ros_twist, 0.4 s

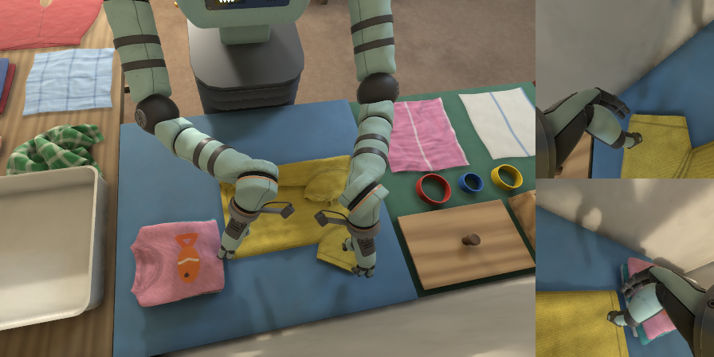R 576 -96 40, 0 0 -100, 73 -69 0, 37, tips 13 15 105, 17 64 105, 3 64 105. L 652 165 40, 0 1 -100, -97 -24 0, 37, tips 13 -14 104, 18 -64 106, 3 -64 105. Base. Camera 681 -76 681, -37 11 -92, 16 98 6

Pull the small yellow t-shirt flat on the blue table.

right_twist: {linear: {x: 0.004, y: 0.001, z: -0.015}, angular: {x: 0.00, y: 0.00, z: -0.03}}
right_gripper: {position: 0.037}
right_thumb: {thumb_x: 0.000, thumb_y: 0.000, thumb_z: 0.000}
right_index: {index_x: 0.000, index_y: 0.000, index_z: 0.000}
right_middle: {middle_x: 0.000, middle_y: 0.000, middle_z: 0.000}
left_twist: {linear: {x: 0.005, y: 0.000, z: -0.014}, angular: {x: 0.00, y: 0.00, z: 0.00}}
left_gripper: {position: 0.037}
left_thumb: {thumb_x: 0.000, thumb_y: 0.000, thumb_z: 0.000}
left_index: {index_x: 0.000, index_y: 0.000, index_z: 0.000}
left_middle: {middle_x: 0.000, middle_y: 0.000, middle_z: 0.000}
cmd_vel: {linear: {x: 0.000, y: 0.000}, angular: {z: 0.000}}
